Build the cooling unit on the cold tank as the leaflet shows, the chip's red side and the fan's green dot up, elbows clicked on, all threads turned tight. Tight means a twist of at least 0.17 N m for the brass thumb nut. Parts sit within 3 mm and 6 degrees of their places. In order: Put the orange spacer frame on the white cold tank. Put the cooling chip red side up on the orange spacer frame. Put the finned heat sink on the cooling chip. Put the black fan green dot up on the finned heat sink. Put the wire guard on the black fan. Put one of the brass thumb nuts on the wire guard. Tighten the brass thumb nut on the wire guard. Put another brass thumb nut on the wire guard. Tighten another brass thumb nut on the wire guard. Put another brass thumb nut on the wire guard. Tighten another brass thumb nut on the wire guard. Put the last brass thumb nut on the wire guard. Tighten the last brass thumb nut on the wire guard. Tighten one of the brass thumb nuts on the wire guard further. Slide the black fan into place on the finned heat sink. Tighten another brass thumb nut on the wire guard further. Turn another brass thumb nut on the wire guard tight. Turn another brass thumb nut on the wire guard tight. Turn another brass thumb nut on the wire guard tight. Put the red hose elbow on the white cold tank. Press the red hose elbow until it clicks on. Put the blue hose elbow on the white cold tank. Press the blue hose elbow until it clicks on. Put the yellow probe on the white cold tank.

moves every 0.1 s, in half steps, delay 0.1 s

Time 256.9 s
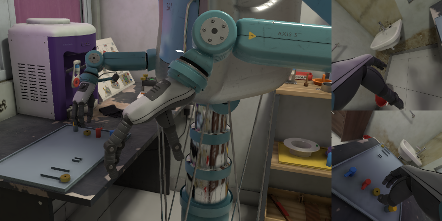C518 R431598524500600500465500406030t515524624i524570626m507570625e505542560 L495560373500600500590500543096t515512623i521394624m504394625e590511377

R505530497e499498506
R505532497e498496515
R504530500e496496512
R503524501
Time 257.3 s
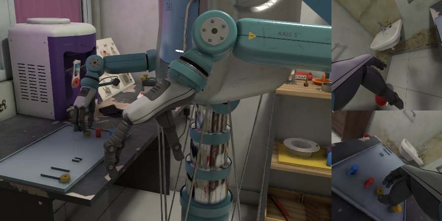C518 R432603523500600500465500406030t515524624i524570626m507570625e505542561 L495560373500600500590500543096t515512623i521394624m504394625e590511377

R500516500
R499510498
hold
hold
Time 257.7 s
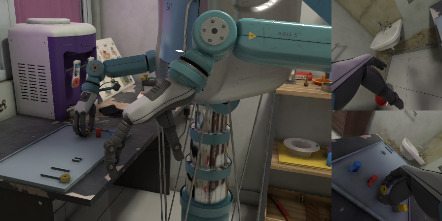C518 R432607523500600500465500406030t515524624i524570626m507570625e504542561 L495560373500600500590500543096t515512623i521394624m504394625e590511377

R501500502
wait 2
Rt500505500i500495500m500495500
hold
Ri500494500m500495500
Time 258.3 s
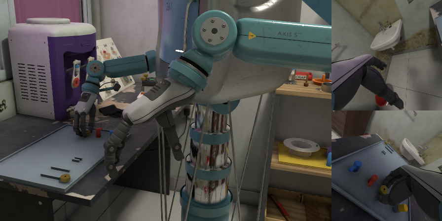C518 R432607523500600500465500406026t515526624i524568626m507568625e504542561 L495560373500600500590500543096t515512623i521394624m504394625e590511377

Rt500504500i500494500m500495500
Ri500494500m500495500
Rt500499500i500499499m500495500
Rt500501500i499497499m500499500
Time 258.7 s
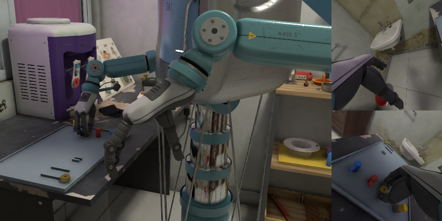C518 R432607523500600500465500406019t515528625i524563626m507562625e504542561 L495560373500600500590500543096t515512623i521394624m504394625e590511377

Rt500506499i499496499m500499499
Rt501511497i499494499m500498498
Rt501513496m499497498
Rt501511497i499494498
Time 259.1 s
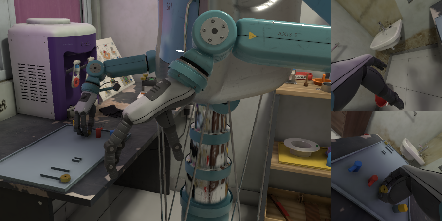C518 R432607523500600500465500406018t515529624i524562626m507562625e504542561 L495560373500600500590500543096t515512623i521394624m504394625e590511377

Rt501511497i499493498m500495498
hold
Rm500495499
hold
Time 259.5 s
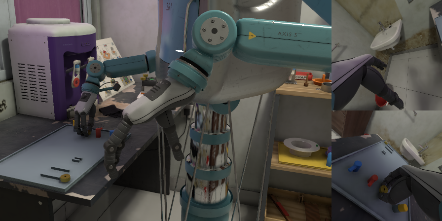C518 R432607523500600500465500406017t515530624i524562626m507562625e504542561 L495560373500600500590500543096t515512623i521394624m504394625e590511377

R500496500
R500488500
R500476500
R499466503
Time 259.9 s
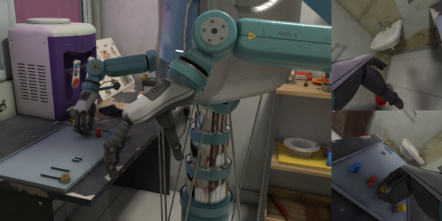C518 R432606523500600500465500406017t515530624i524562626m506561625e505542561 L495560373500600500590500543096t515512623i521394624m504394625e590511377

R499452510
R502436522
R505424539e511486533
R508418554
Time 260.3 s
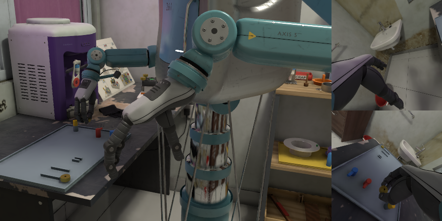C518 R432594527500600500465500406017t515530624i524562626m506561625e506540566 L495560373500600500590500543096t515512623i521394624m504394625e590511377

R509416565
R515420573
R519426580
R522432585e522468543
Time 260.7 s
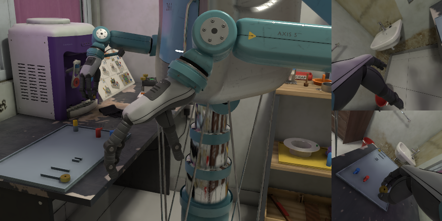C518 R435576541500600500465500406017t515530624i524562626m506561625e509535576 L495560373500600500590500543096t515512623i521394624m504394625e590511377

R526438587500502500500
R530444590500506500500
R535450594499512498500
R538456596501520497500
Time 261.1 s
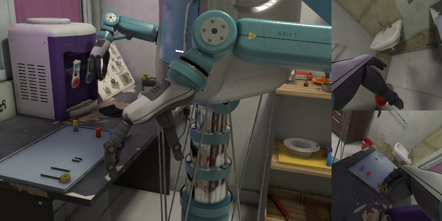C518 R441563560499600500462499407017t515530624i524562626m506561625e515528584 L495560373500600500590500543096t515512623i521394624m504394625e590511377

R543464596502524499500
R546470596500524500500
R548478597500524500500
R550484596502526499500t502510498m500495498
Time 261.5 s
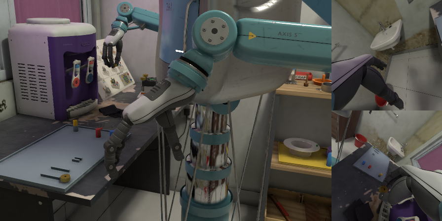C518 R450555581500600499447499415017t515530624i524562626m506561625e525521587 L495560373500600500590500543096t515512623i521394624m504394625e590511377

R553492597502526499500e534484493
R557498596502524499500
R558504594500524500500
R560510593502526499500
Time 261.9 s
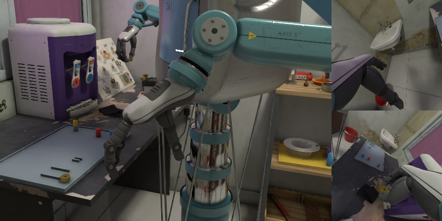C518 R462554602500600500432499426017t515529624i524562626m506561625e533517586 L495560373500600500590500543096t515512623i521394624m504394625e590511377

R563516590502526499500
R564522588502524499500
R564528585502524499500
R565534582502524499500
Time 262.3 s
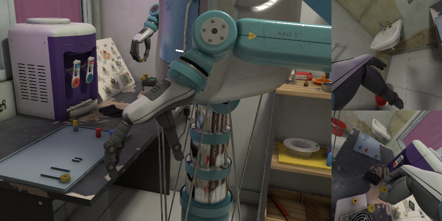C518 R475558621500600500420499440017t515529624i524562626m506561625e537514586 L495560373500600500590500543096t515512623i521394624m504394625e590511377

R562540574502524499500
R557542566502522499500
R549542557502518499500
R541542547502512499500
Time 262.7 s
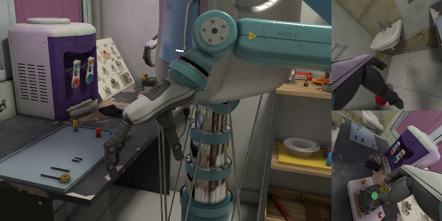C518 R488566637499600500411499455017t515529624i524562626m506561625e537513587 L495560373500600500590500543096t515512623i521394624m504394625e590511377

R531540535
R522536524
R513526513
hold
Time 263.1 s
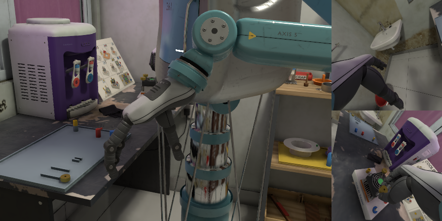C518 R494574644500600500409500458017t515529624i524562626m506561625e532512591 L495560373500600500590500543096t515512623i521394624m504394625e590511377

R500502500
hold
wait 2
R498498501
R495498503
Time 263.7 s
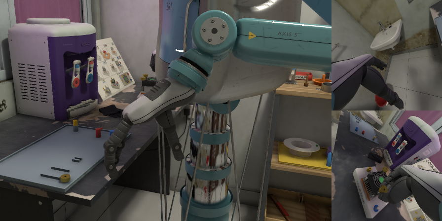C518 R495575644500600500409500458017t515529624i524562626m506561625e532512591 L495560373500600500590500543096t515512623i521394624m504394625e590511377

hold
hold
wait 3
R501502502
hold
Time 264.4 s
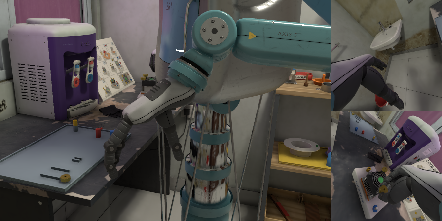C518 R494575644500600500409500458017t515529624i524562626m506561625e531512592 L495560373500600500590500543096t515512623i521394624m504394625e590511377

R498506501
R500510500
R500510500
R500510500
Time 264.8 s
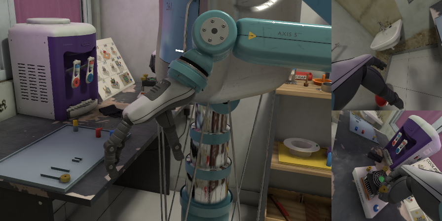C518 R494577645500600500409500458017t515529624i524562626m506561625e530512592 L495560373500600500590500543096t515512623i521394624m504394625e590511377

R500510500
R500510500
R500508500
R500506500
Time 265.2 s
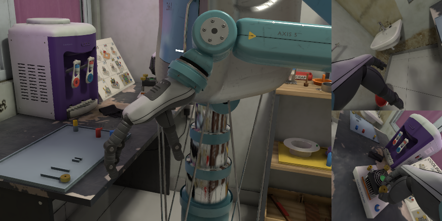C518 R494579644500600500409500458017t515529624i524562626m506561625e529512592 L495560373500600500590500543096t515512623i521394624m504394625e590511377

hold
hold
R499502503500514500500
R498502501500530500500
R500502500500552500500
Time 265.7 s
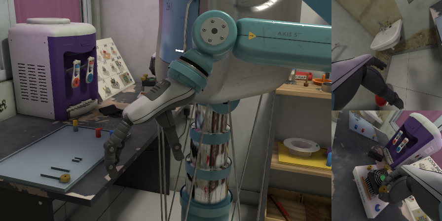C518 R494579645500600500408500461017t516529624i524562626m506561625e530513592 L495560373500600500590500543096t515512623i521394624m504394625e590511377

R500504500500574500500
R500504500500592500500
R500504500500604500500e539544410
R500504500500610500500
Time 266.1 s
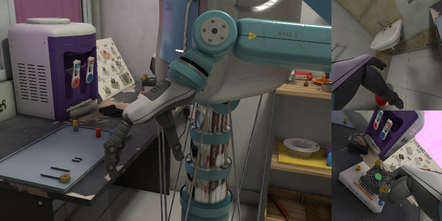C518 R494579645501600500401501511017t515529624i524562626m506560625e539519579 L495560373500600500590500543096t515512623i521394624m504394625e590511377

R497504499501612502500e502550416
R497504499501612502500e470560422
R496502500501610502500e414582426
R497502502501610502500e365586433
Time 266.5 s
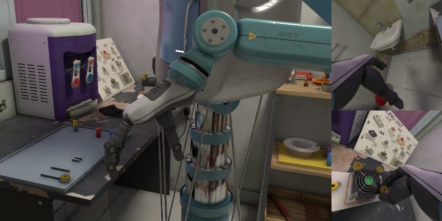C518 R494579645501600500439501579017t514529625i524561625m506560625e540530562 L495560373500600500590500543096t515512623i521394624m504394625e590511377

R496502500500610500500
R496502500502610499500t504513497i499497499m500497499
R497502502502610499500
R496502500500612500500
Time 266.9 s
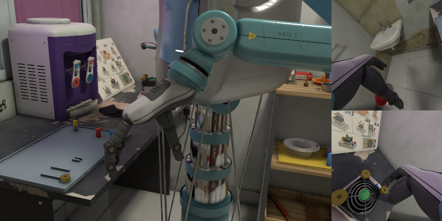C518 R494579645500600500514500599017t513528625i524560625m506560625e513543552 L495560373500600500590500543096t515512623i521394624m504394625e590511377

R496502500499612498500
R497502502499612498500
R495502503499612498500
R495502503501612497500
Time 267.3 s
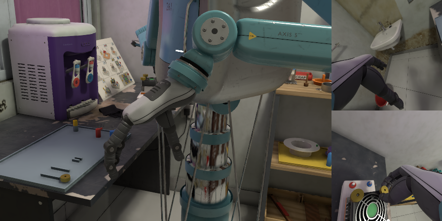C518 R495579644499600500582501557017t513529624i524561625m506561625e487542558 L495560373500600500590500543096t515512623i521394624m504394625e590511377

R495502503501610497500t506512497i499495499m500495498
R495500503500594500500
R498500504500574500500
R498500504500544500500
